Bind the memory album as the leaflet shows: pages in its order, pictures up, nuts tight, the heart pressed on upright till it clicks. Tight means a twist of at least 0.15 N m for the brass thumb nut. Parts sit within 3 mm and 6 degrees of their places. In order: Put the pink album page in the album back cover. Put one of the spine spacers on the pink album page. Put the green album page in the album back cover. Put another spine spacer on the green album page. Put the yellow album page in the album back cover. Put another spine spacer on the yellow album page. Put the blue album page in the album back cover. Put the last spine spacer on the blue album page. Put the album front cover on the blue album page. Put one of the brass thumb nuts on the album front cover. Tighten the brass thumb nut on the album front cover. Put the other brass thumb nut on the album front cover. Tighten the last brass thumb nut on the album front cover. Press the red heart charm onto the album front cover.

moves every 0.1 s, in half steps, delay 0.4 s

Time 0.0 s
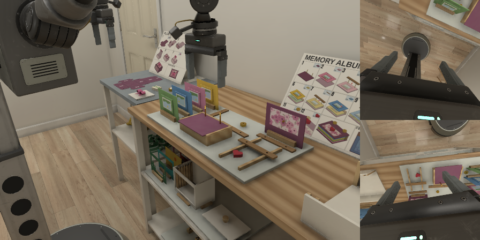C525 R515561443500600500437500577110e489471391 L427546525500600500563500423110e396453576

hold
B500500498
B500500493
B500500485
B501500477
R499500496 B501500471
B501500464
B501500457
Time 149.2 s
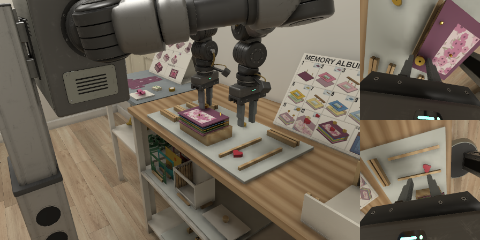C525 R547600452500600500416500446036e558508398 L520606508500600500440500420033e478512545

L500502500498474500500
L500500500
L498500500500500500500
hold
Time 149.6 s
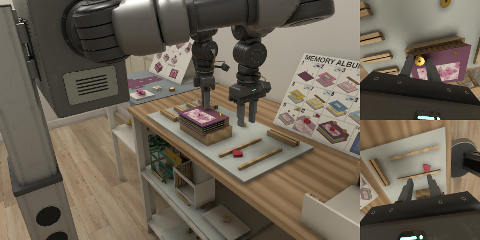C525 R547600452500600500416500446036e558508398 L520606508500600501522501403033e478514545

hold
L500500500500550500467
L500500500500600500500e503472492
L500498500500620500500
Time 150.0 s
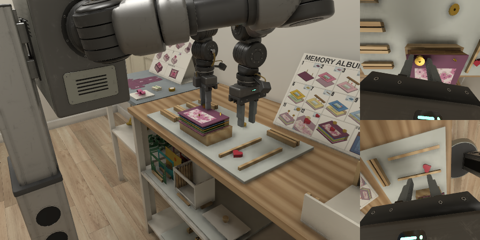C525 R547600452500600500416500446036e558508398 L520606508500600500534500406033e478515546

L500498500500622500500
L500498498500622500500e506466482
L500498498500620500500
L500498498500620500500
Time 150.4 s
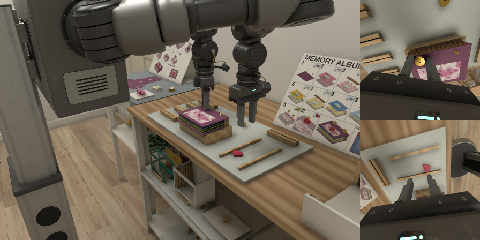C525 R547600452500600500416500446036e558508398 L520606508500600500499500400028e478513545

L500498500500622500500
L500498500500622500500e504466478
L500498500500620500500e504476482
L500498500500620500500
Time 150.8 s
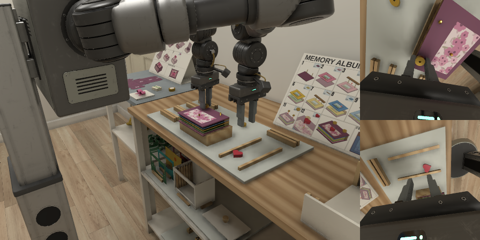C525 R547600452500600500416500446036e558507398 L520606508500600500421500438024e479506542

L500498500500622500500e500496498
L500498498500620500500e500502502
L500500500500620500500e500500500
L500500500498620500500e500504502
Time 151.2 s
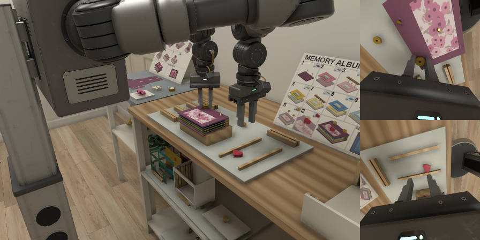C525 R547600452500600500416500446036e558508398 L520606508500600500403500523024e479500539

L500498498500620500500e500498498
L500498498500620500500e500496498
L500498498498622500500e500500500
L500500498498620500500e497502506
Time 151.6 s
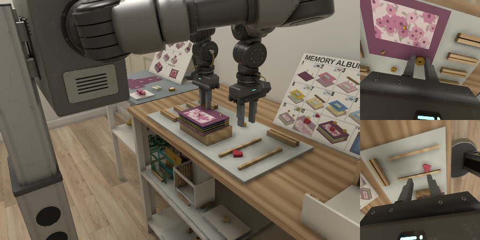C525 R547600452500600500416500446036e558508398 L520606508500600500457499590024e480500538

L500500498498622500500e500500500
L500498498500620500500e500502502
L500498498500622500500
L500500498498622500500e500498500
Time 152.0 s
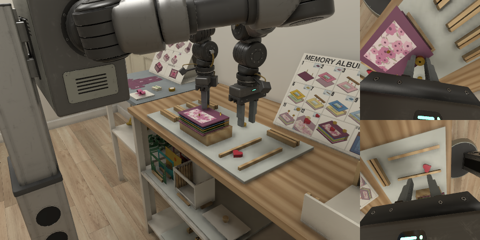C525 R547600452500600500416500446036e558508398 L520606508500600501544500590024e480499538

L500498498498622500500e500504504
L500498498500622500500
L500500500500612500500
L502498500500570500500
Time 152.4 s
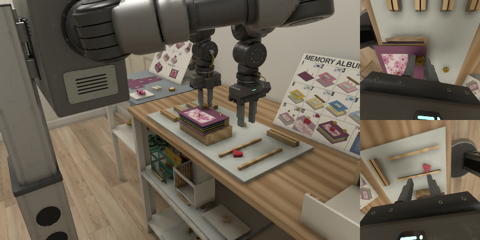C525 R547600452500600500416500446036e558508398 L520606508500600501598500522024e480499538

hold
L502498500500504500500
hold
L502500500500492500511
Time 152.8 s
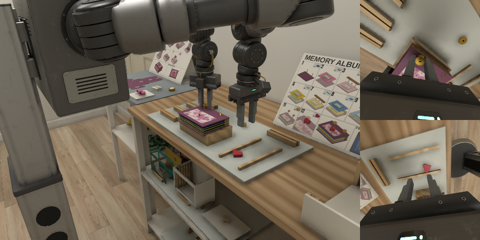C525 R547600452500600500416500446036e558508398 L519606508500600500580500439023e480497536

L502500500500450500500
L502500500500406500500
L500500500500384500500
L500500502500378500500
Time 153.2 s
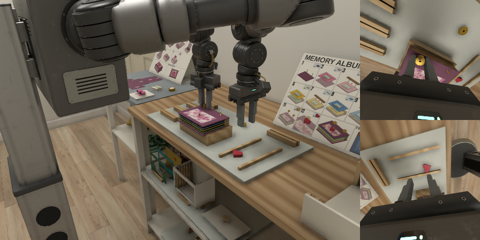C525 R547600452500600500416500446036e558508398 L519606508500600500572500431022e480496536

L498500502500376500500
L500500500502380500500
L500500500502380500500
L500500500500380500500
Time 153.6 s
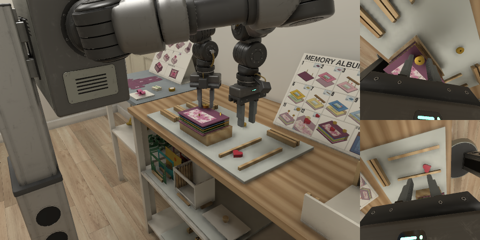C525 R547600452500600500416500446036e558508398 L520606508500600500598500480033e479501539

L500500500500378498500
L498500500500380500500e497522508
L498500500500380500500e500506500
L500500500500390500500
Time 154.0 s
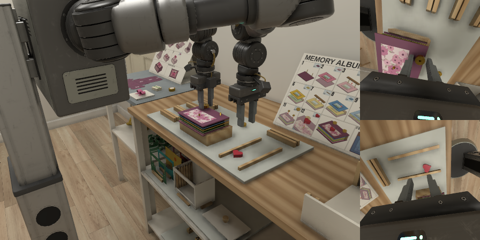C525 R547600452500600500416500446036e558508398 L520606508500600500576500565033e479508543

L500500500500430500500
L498502500500472500500
L500500500
hold
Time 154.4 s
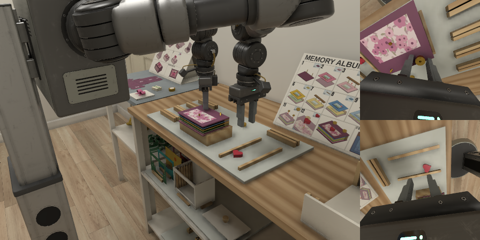C525 R547600452500600500416500446036e558508398 L520606508500600500497500600033e478512545

L500498500500510500467
L500498500500550500500
L500500500500592500500
L498500500500614500500
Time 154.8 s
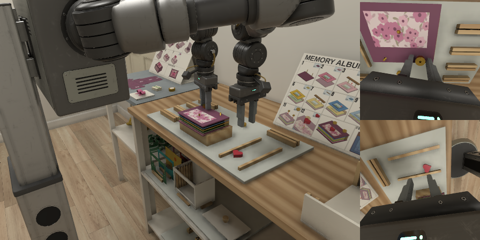C525 R547600452500600500416500446036e558507398 L520606508500600500465500594033e478514546

L498500500500618500500
L500500500500618500500
L500498498500618500500e504466482
L500498500500616500500
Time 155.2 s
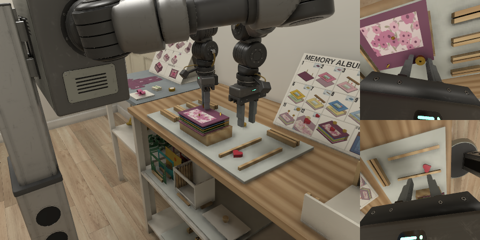C525 R547600452500600500416500446036e558507398 L520606508500600500500500600033e478511545

L500498500500618500500
L500498500500618500500
L500498500500614500500e503484486
L500500500500456500500e499512506
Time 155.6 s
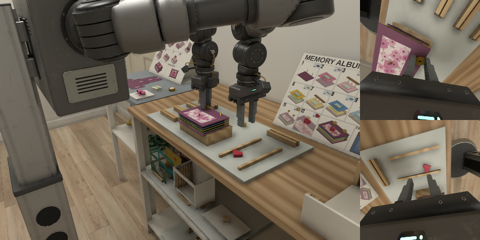C525 R547600452500600500416500446036e558508398 L520606508500600500577500564023e479505542

hold
hold
hold
hold
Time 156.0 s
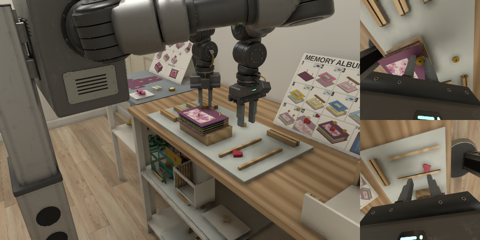C525 R547600452500600500416500446036e558508398 L519606508500600500599500485023e479500539

L500500500500510500500
L500500500500522500500
L500500500500526500500
L500500500500524500500
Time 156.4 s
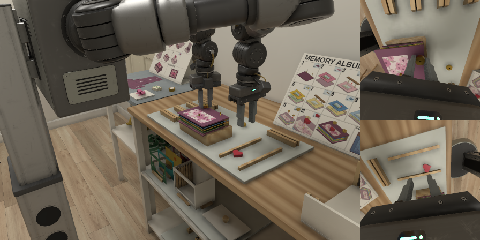C525 R547600452500600500416500446036e558508398 L519606508500600500597500523022e479502540

hold
L500500500500506500500
hold
hold
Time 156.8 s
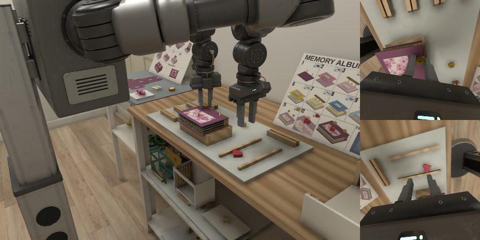C525 R547600452500600500416500446036e558508398 L519606508500600500599500512023e479501539

L500500500500504500511
hold
hold
hold
L500494500
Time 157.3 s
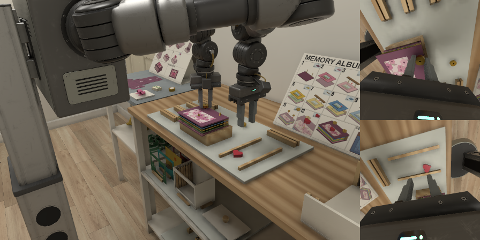C525 R547600452500600500416500446036e558508398 L519606508500600500600500507022e479501539

L500486500
L498478500
L498470500
L495472506500478500503
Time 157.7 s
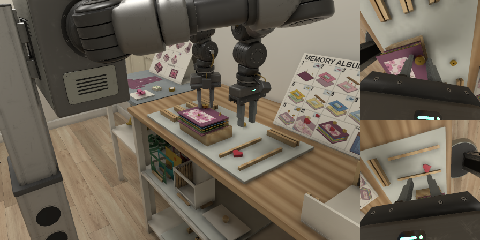C525 R547600452500600500416500446036e558508398 L520606508500600500600500505033e479501539

L489486513500438500500
L482496520500410500500
L476498526500402500500
L473498530500400500500
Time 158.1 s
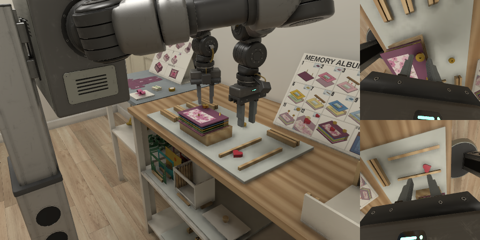C525 R547600452500600500416500446036e558508398 L519601508500600500600500507033e479498539

L471500532500402500500e478512542
L469498531500402500500
L469498533500400500500
R503502516500500500504e499492516 L467500533500400502500
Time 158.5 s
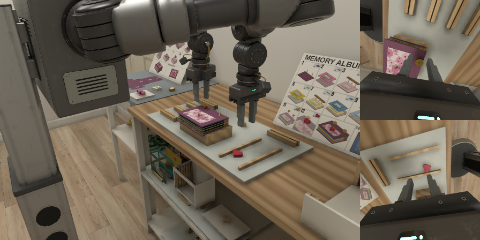C525 R547600452500600500416500446036e558508398 L515600513500600500575500566037e475500547

R508504543e494484546 L469500535500400502500
R513510575e489492579 L469498535500400500500
R517514602e483508601 L469500535500400500500
R521518620e476516612 L469500535500400500500e471492530
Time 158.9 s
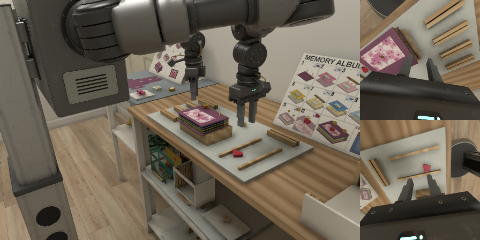C525 R547600452500600500416500446036e558508398 L509600519500600500512500599037e470503556

R523520625 L471500534500400500500e471486528
R521520618 L471498530500402502500e474500526
R521524606 L471500528500402502500e471510530
R518526594 L473500528500402500500e476496520
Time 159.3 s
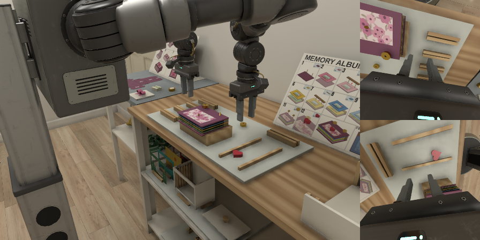C525 R550602470500600500416500446040e556506412 L502599527500600500441501581037e463506565

R513530575 L478502526500404500500e476492520
R509534551 L480502522500404500500e478500518
R506538525 L484502517500404502500e482512516
R503530508 L489500509500426502500e487508513
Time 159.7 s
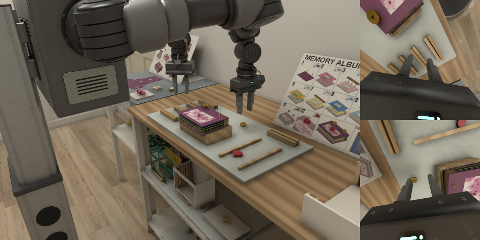C525 R554607494499600500416499446040e547512437 L496599533500600500402500521037e457506571

L496500504500464500500
hold
hold
R500500498
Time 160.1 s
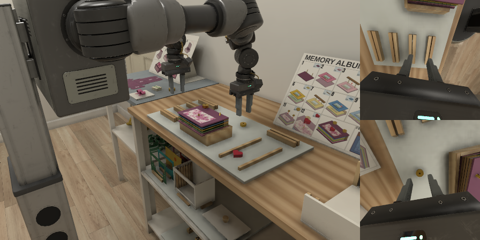C525 R556614504500600500416499446040e539519450 L492600538500600500412500453036e452506575

R500508498
R500524500
R500536500
R500538500
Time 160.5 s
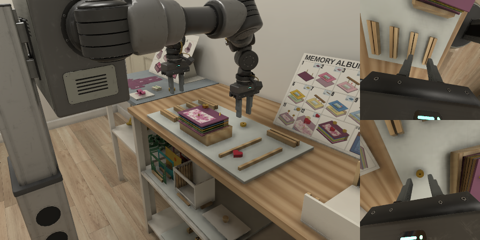C525 R556615504500600500416500446040e538520450 L492600538500600500416500445036e451506576

R500532500
R498524500
R500514498
R500508498
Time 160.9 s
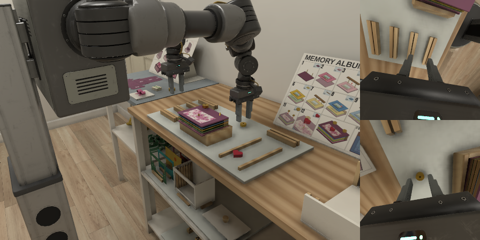C525 R556621504500600500416500446040e538523451 L492600538500600500416500445036e451506576

R500504500
hold
hold
R500500500500500500460
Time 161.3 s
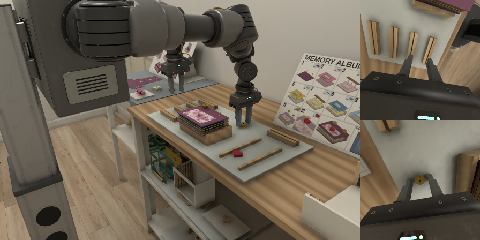C525 R556625504500600500416500446040e537527452 L492600538500600500416500445036e451506576

hold
hold
hold
hold
hold
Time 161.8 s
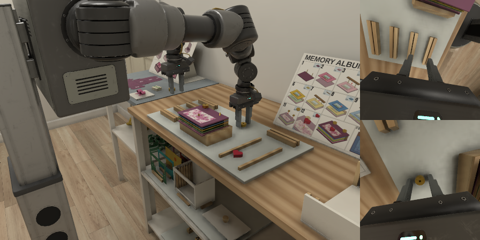C525 R556626504500600500416500446040e536528452 L492600538500600500416500445036e451506576

hold
R500500498
R500500496
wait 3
R500484498
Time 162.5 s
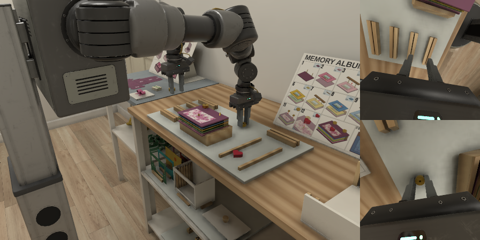C525 R556626504500600500416500446023e536528452 L492600538500600500416500445036e451506576

R500468498500496500500
R498458498500476500500
R490456495500452500500
R483458488500430500500
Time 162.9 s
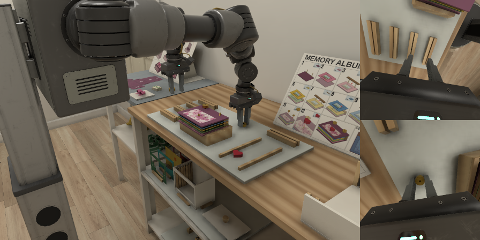C525 R556625503500600500416500446023e537528452 L492600538500600500416500445036e451506576

R477462484500412500500
R472464481498406500500
R468464479498404500500
R466466479500402500500
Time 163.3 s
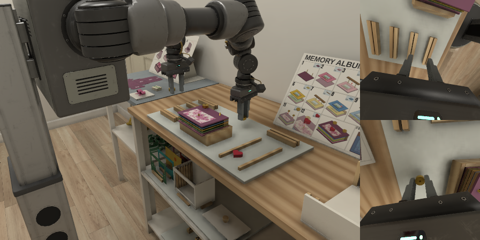C525 R555617503500600500431501427023e539521450 L492600538500600500416500445036e451506576

R464466479500402502500e508456479
R466468479498402502500e503460484
R466470479500404500500
R464472479500402500500e501464484
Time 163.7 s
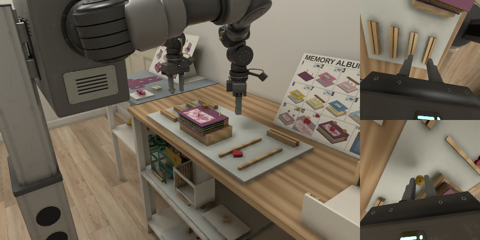C525 R549609498501600500495500400023e542509446 L492600538500600500416500445036e451506576

R464472481500402500500e501470486
R467476483498402500500e495466493
R469480483498404500500e492466497
R469488485500404502500e499484494
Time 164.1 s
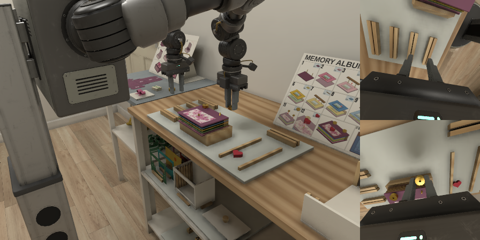C525 R541602494501600500563500422023e542499442 L492600538500600500416500445036e451506576

R475494490500408502500e501490494
R485508493500428500500 L500500498
R492518495500452500500e502512504
R496516498500476500500e504514500
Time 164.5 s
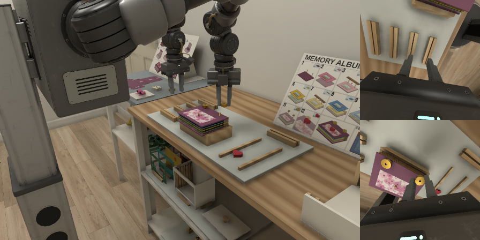C525 R534598490501600500599499484023e542492440 L492600538500600500416500445036e451506576

R500508500500492500500e502508500
R500500500e502504498
Re500500500
hold
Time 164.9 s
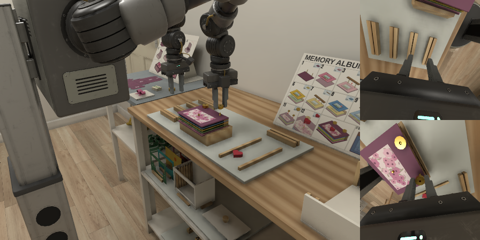C525 R531600489500600500595500531023e542492440 L492600538500600500416500445036e451506576

hold
hold
R500504502
R500508502502500500500
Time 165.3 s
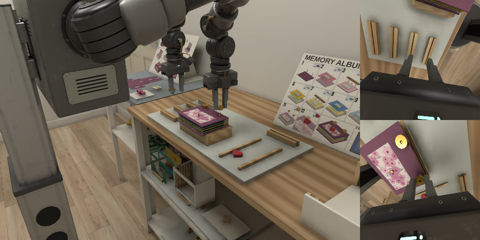C525 R531600489500600500595500532023e542493440 L492600538500600500416500445036e451506576

R500512502
R500512500
R498510500
R498510500
R500508500
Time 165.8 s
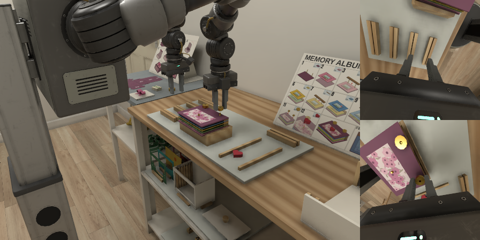C525 R531601489500600501595499532023e542494440 L492600538500600500416500445036e451506576

R500508498
R500508500
R500508500
R500506500
